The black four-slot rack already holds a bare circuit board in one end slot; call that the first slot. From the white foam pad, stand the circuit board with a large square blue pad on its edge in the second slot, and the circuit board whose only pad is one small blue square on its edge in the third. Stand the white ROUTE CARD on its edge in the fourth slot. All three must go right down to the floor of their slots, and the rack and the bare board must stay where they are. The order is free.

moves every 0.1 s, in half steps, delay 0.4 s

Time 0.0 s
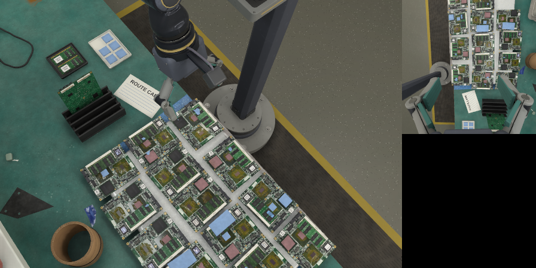C568 R508661327524594476425502433096e529568394

hold
R505506496498498501500
R511514491494494505460
R522526482490490510460
R534540472487486516460
R543552467482482520460
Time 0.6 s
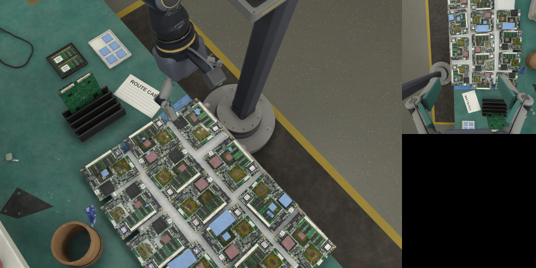C568 R508661327524594476425502433096e529568394

R546558465479478522460
R546560462479478522460
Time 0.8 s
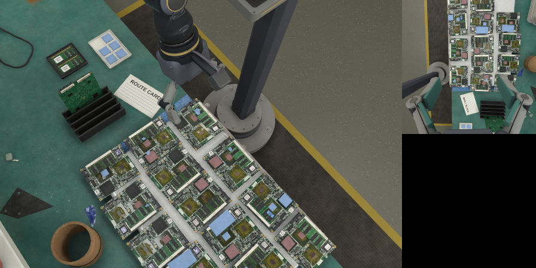C568 R510663325522594474427498431093e529568394

R548560464479478522460
R548562464479478522460
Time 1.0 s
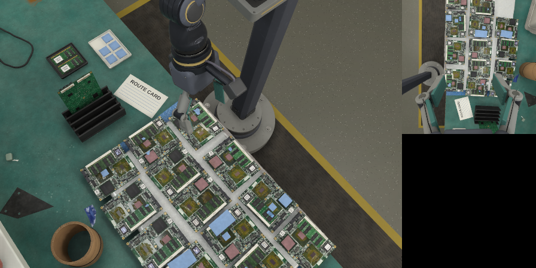C568 R514668322517594470432489427077e530568393

R546564462479478522460
R546564462479478522464
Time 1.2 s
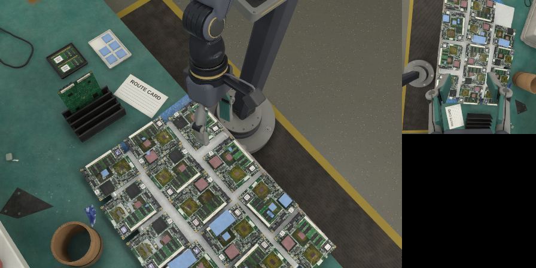C568 R519675318512592464440478423059e530569390

R549562462478480521500
R549564462478478521500e475566425
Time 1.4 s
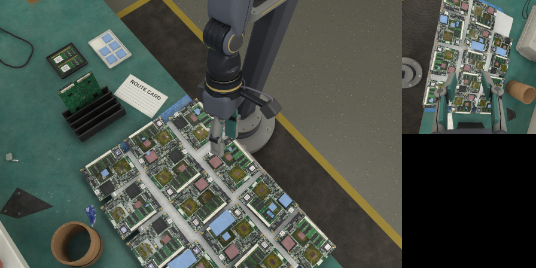C568 R525682314508590457449467420041e529571385

R548566461481478521500e492572421
R548568461480478519500e502580421
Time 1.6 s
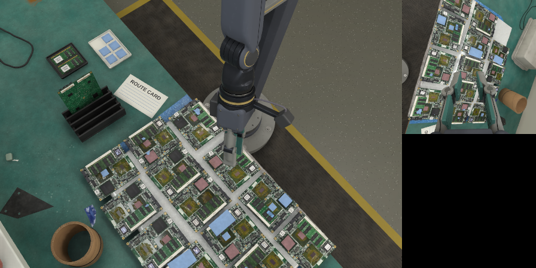C568 R530689310504587451460457419023e524575379

R546570462480478519500e511586424
R539568466483482517500e515584433
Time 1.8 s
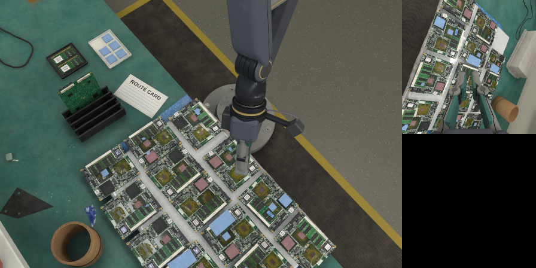C568 R535696305501583445470447421005e520581372

R529562469487488513500e515576449
R517550476494492508500
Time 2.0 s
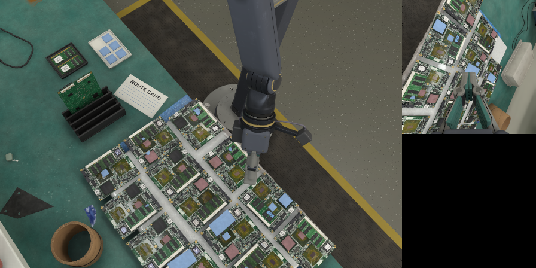C568 R541704301500579439481440422000e519589363

R506534485497496503500
R501518492
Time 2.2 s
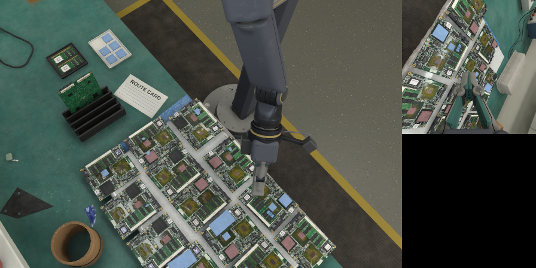C568 R546712297499574433492433426000e520599354

hold
R500502500
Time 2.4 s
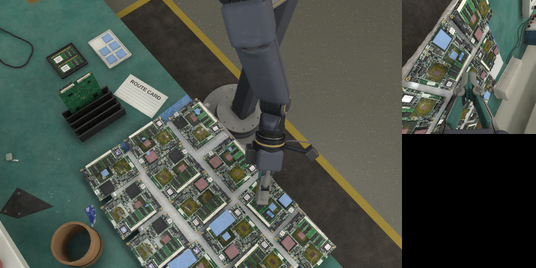C568 R548718294499571430498430429000e522607348

hold
hold
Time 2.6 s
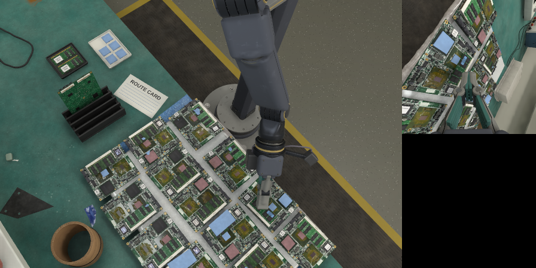C568 R549721292499571429499429429000e522613346

R501502502
R501506502
R501508502
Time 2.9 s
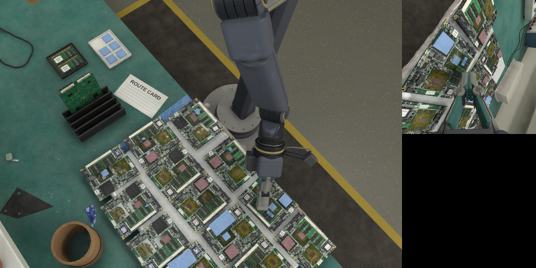C568 R549722292499571429499429429000e522613346

R500508500
R500508500
R500510500
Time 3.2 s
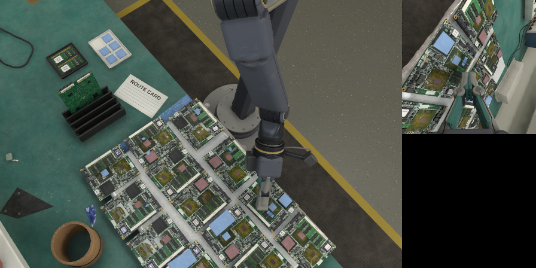C568 R549722292499571429499429429000e522613346

R500510500
R500508500
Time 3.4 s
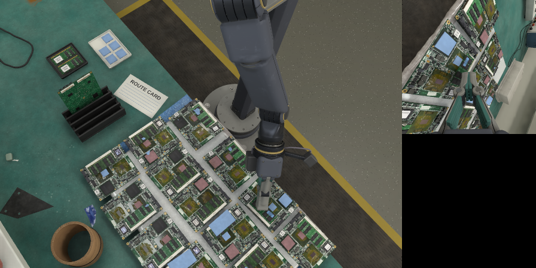C568 R549723292499571429499429429000e522614345

R500508500
R500510500
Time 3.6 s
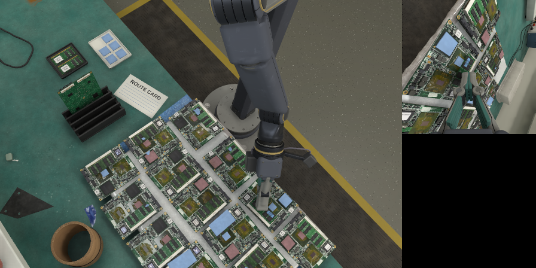C568 R549724292499571429499429429000e522615345

R500500500
hold
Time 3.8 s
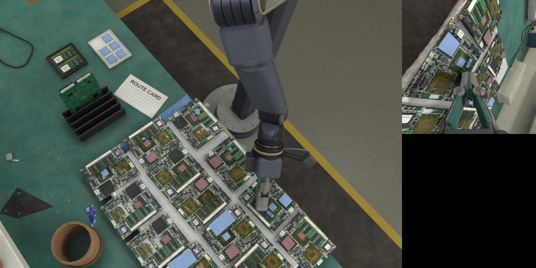C568 R549725292499571429499429429000e522616344

hold
hold
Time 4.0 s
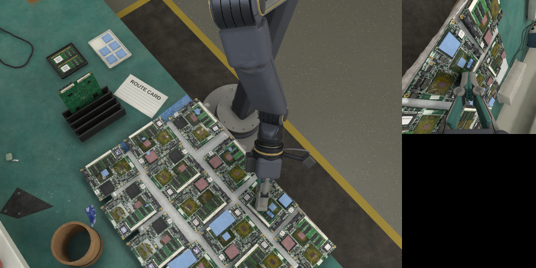C568 R549725292499571429499429430000e522616344

hold
hold
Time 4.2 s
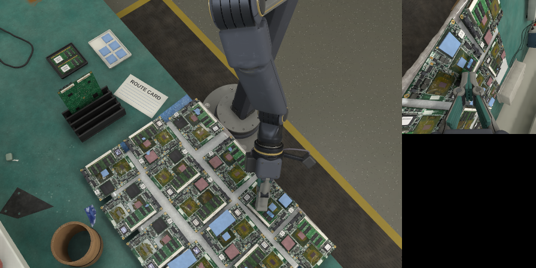C568 R549725292499571429499429429000e522616344

R507502505
R514504511
R522504518
R526504523
R526504523
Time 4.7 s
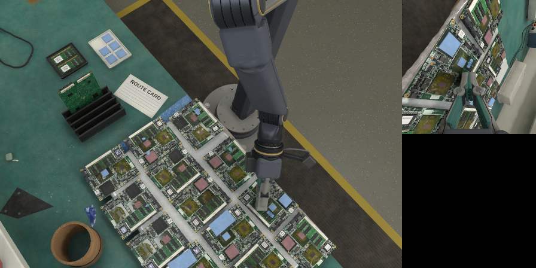C568 R549725292499571429499429429000e522616344

R522500521500500500500
R516490520497500500500
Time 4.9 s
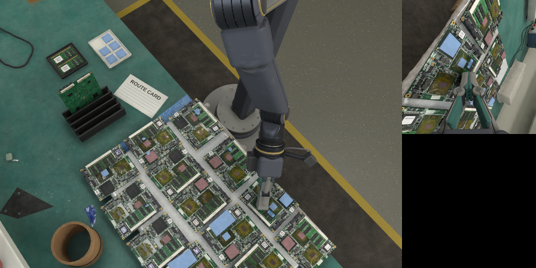C568 R550725293499570429499429430000e523616344

R511478522492500499540
R512472547484500500500
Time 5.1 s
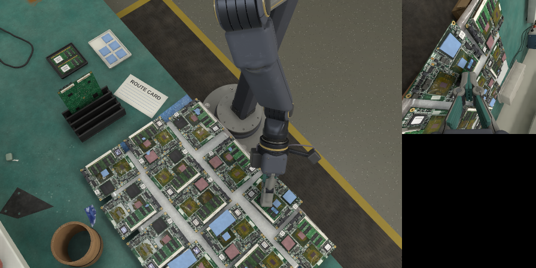C568 R553725296499570429499429430000e524617344

R518476573477500501500
R524488586473500502500
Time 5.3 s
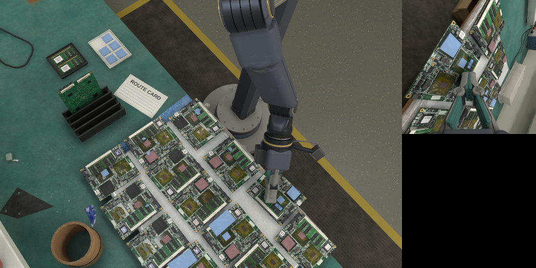C568 R555725298499570429499429430000e526617343

R525502588472500500500
R517512566472500500500
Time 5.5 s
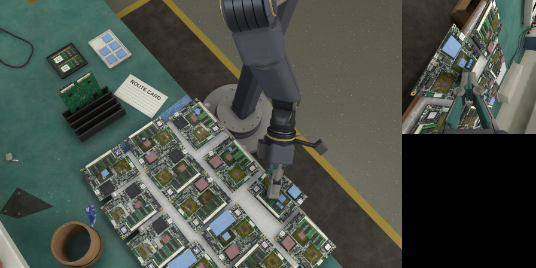C568 R556723300499568427499427432000e526616343

R509520536476500502500
R506524511483500501500
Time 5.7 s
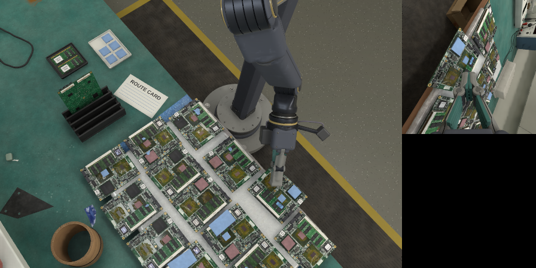C568 R558720308499562421499421438000e527618342

R502520496490500500500
R501510494
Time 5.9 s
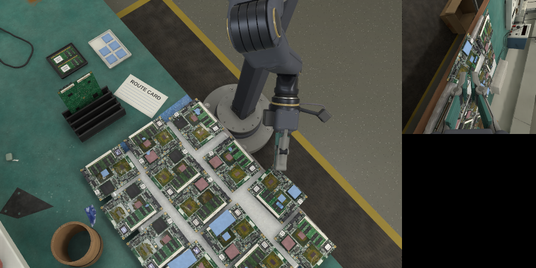C568 R561720318499553415499415447009e530627339

R500504497
R500500500500500500500
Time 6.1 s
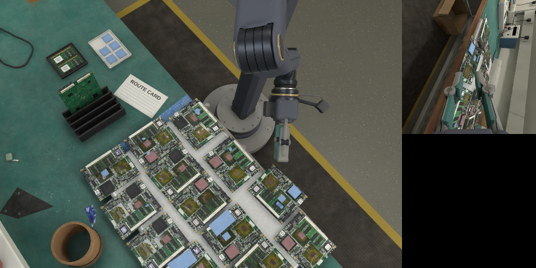C568 R562722323498545411499411455027e534638337

hold
R502502499
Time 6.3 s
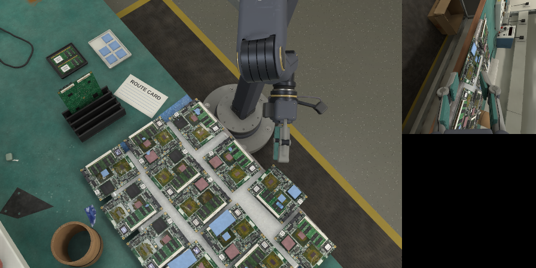C568 R562724322498541409500409459040e535642337

R501506489
R502510477499502498500
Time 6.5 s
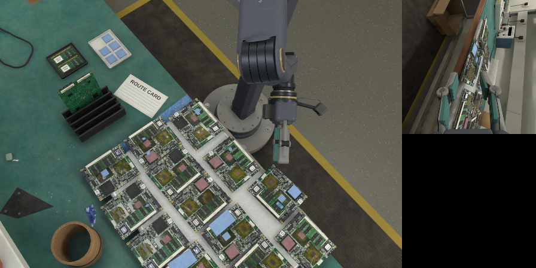C568 R562725322498541409500409459040e536643337

R502514467
R501516466
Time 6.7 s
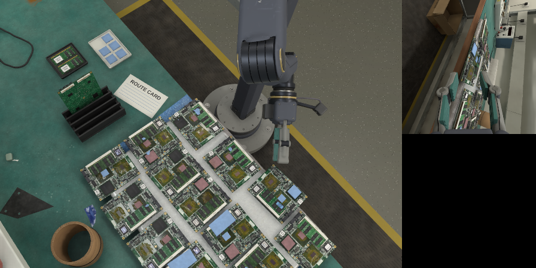C568 R562725322498541409500409459040e536643337

R499514470
R498510478500500500460e504494499
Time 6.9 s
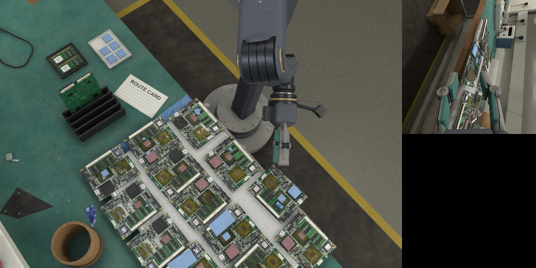C568 R562726320498541409499409459040e536643337

hold
R502498499
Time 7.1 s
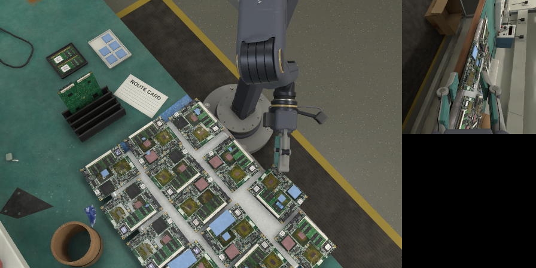C568 R563727316498540408499408460040e535643337

R501494504
R501490504
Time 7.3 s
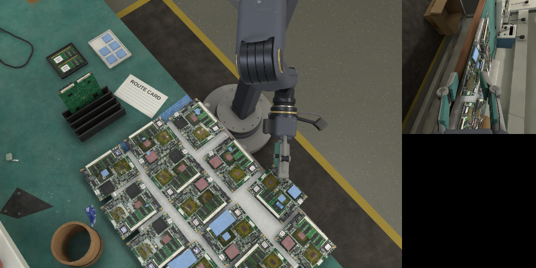C568 R563729313498540408499408460040e535643337

R500482503
R500474503
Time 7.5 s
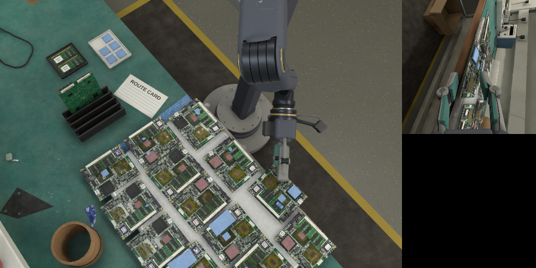C568 R562729313498540408499408460040e536643337

R500470500
R499466496
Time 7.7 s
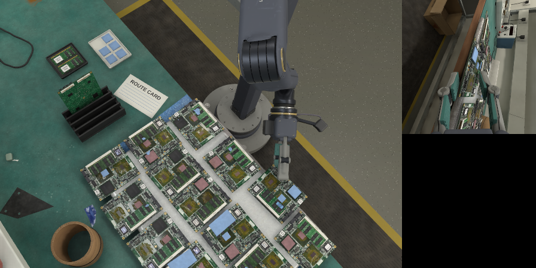C568 R563728313498540408499408460034e536642337

R499464493
R498464494501500502500
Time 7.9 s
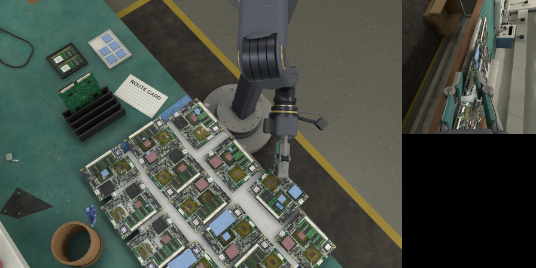C568 R563726313498540408499408460018e536641337

R484474500501500507500
R464484509497500515500
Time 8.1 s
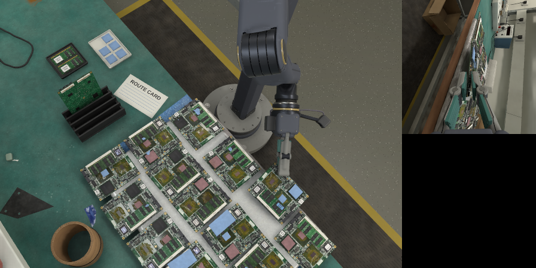C568 R563722313498540408498408460007e535637337

R434484523493500526500
R410480535492500535500
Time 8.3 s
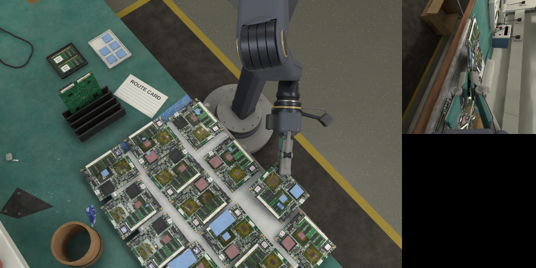C568 R562718312498540408499408460004e534633338

R395476539495502538500
R386476541497504541500e481492505
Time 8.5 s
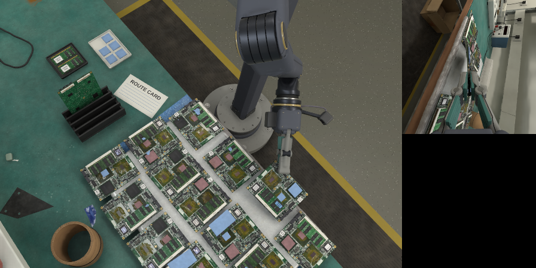C568 R560716313496540408502408460004e533629338

R381476535502506540500e479484506
R381478528508508538500
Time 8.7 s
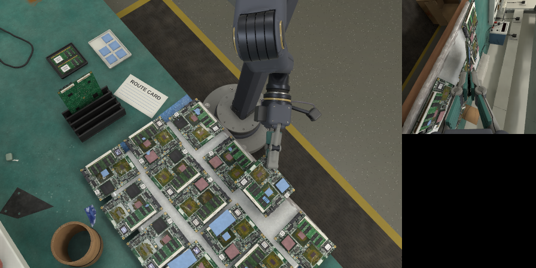C568 R551714316492537407513408462004e532629339

R373480521513510535500
R367480518517512533500
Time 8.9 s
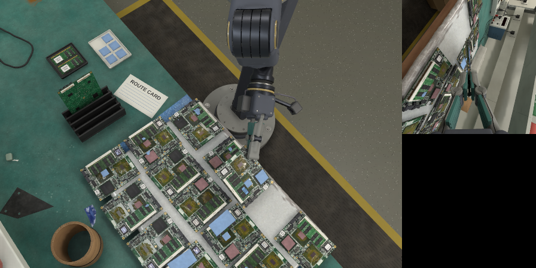C568 R539711320486534407526411463004e530628339

R367482526522510531500e472448526
R368484541527510530500e479450528
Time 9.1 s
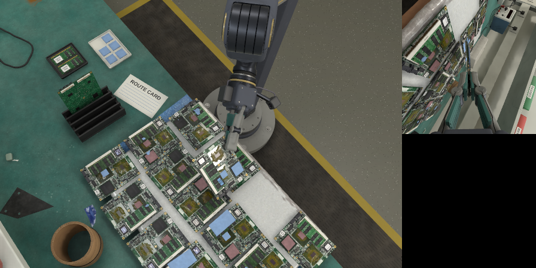C568 R526709324480533408538416461004e527626340

R375484553533510527500e481448531
R387484561539510525500e488448530
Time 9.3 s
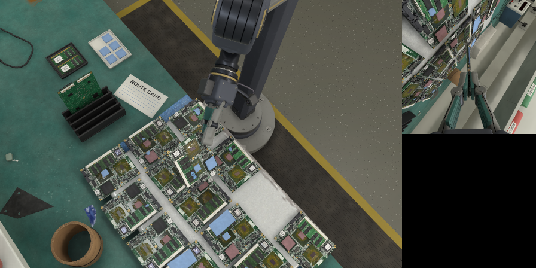C568 R508706327470536412549426453004e521618344

R402486570543508524500e500450528
R410488573549506522500e507454525
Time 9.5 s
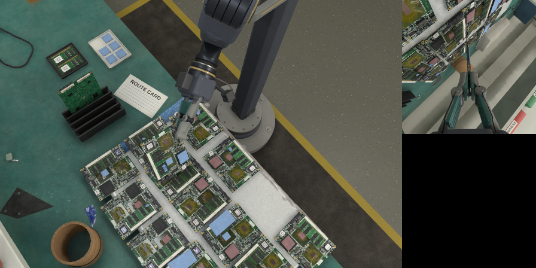C568 R497704330465540415554435447004e520615345

R405490564551504518500e512458524
R401492552550502516500e508470516
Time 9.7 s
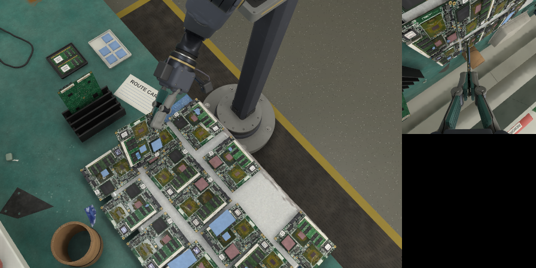C568 R484703336458547422558448437004e517610349

R413500545541502513500e496490508
R434506539529502507500e487506500
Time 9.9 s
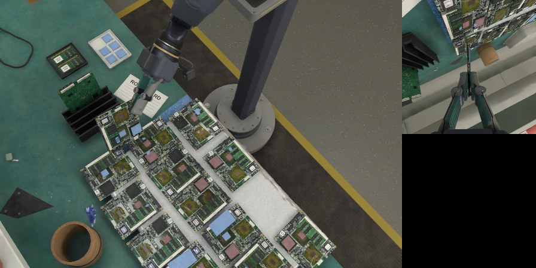C568 R473701344452556432560465428004e517604352

R460510527514500504500e483514498
R481510515505500503500
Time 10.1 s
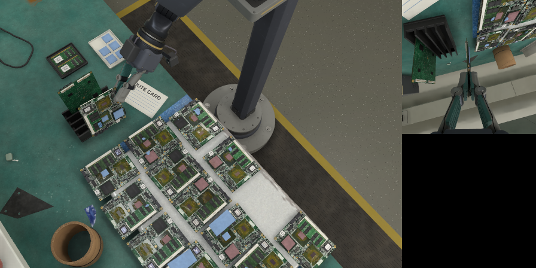C568 R463700351448565444561483423004e518599355

R494506508501500502500
hold
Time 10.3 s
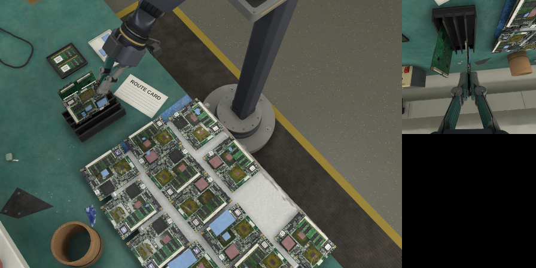C568 R452701357445571456562499421004e516599356

hold
hold
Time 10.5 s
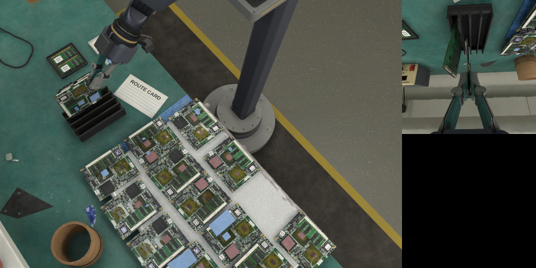C568 R450702358444571457562500421004e515599356

hold
hold
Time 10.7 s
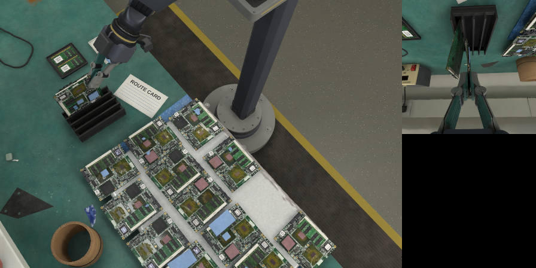C568 R450702359444571457562501421004e514600356

R503502500
R504506502498500501500
R504508502498500504500
R504508502498498504500
R506508501
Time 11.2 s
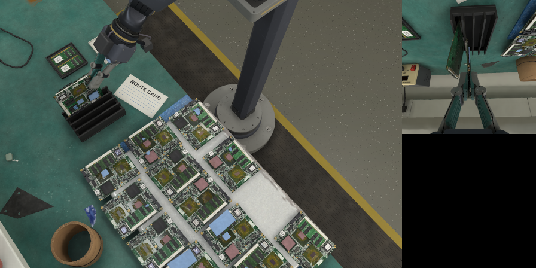C568 R450702359444571457562501421004e514600356

R503510500
R500510500
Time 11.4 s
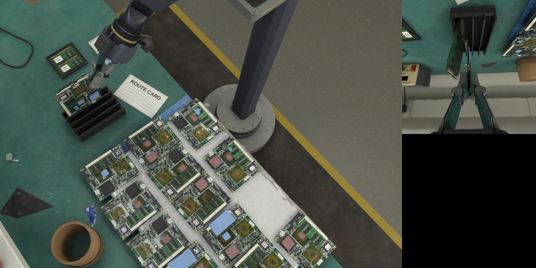C568 R450703359444570457562501421004e514601355

R500510500
R500510500
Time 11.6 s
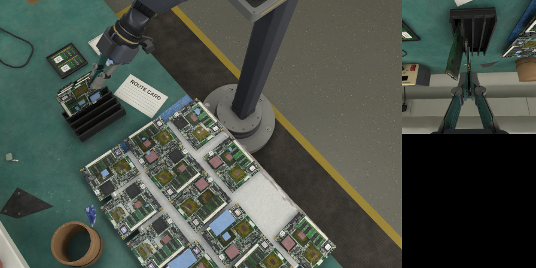C568 R451704359443569456562501422004e514603354

R500510500
R500512500
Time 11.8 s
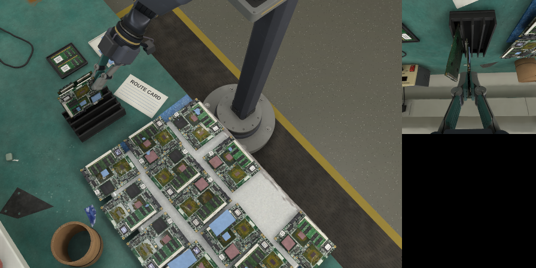C568 R451705359443569455562501422004e513604354

R500512500
R500510500
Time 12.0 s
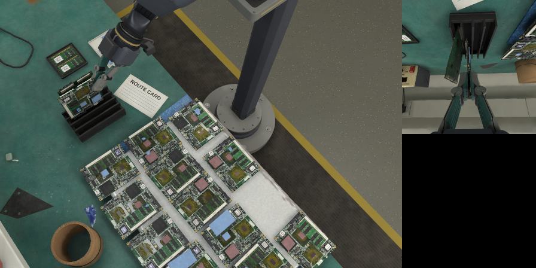C568 R451706359443569455562501422004e513605353

R500510500
R500510500
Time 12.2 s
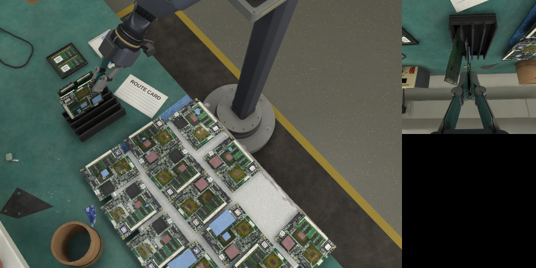C568 R451707359443569455562501422004e512607353

R500510500
R500510500
